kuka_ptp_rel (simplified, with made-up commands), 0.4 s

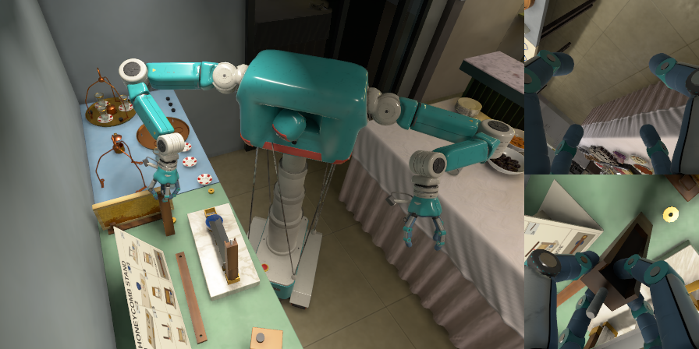R joints 43 88 -66 129 53 -65 -64, 376 -405 219, 31 -13 -94, -55 78 -29, 31, tips 0 -23 122, 11 0 122, 0 22 122, -14 0 122. L joints 25 89 -17 133 -119 83 -91, 418 431 382, 53 22 -82, -64 -54 -55, 82, tips 0 48 123, 48 0 123, 0 -47 123, -48 0 123. Torso joints 497. Base. Camera 1057 110 1160, -68 -16 -71, -27 96 4

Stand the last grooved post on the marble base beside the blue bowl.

R: PTP_REL {A1 2.39, A2 2.47, A3 1.84, A4 1.80, A5 4.51, A6 -1.60, A7 -1.32}
R: GRIP(16.1)
R: SET_thumb({thumb_x 0.0, thumb_y 1.5, thumb_z -1.5})
R: SET_index({index_x -1.5, index_y 0.0, index_z -2.0})
R: SET_middle({middle_x 0.0, middle_y -2.0, middle_z -2.0})
R: SET_ring({ring_x 1.5, ring_y 0.0, ring_z -2.0})
L: GRIP(81.7)
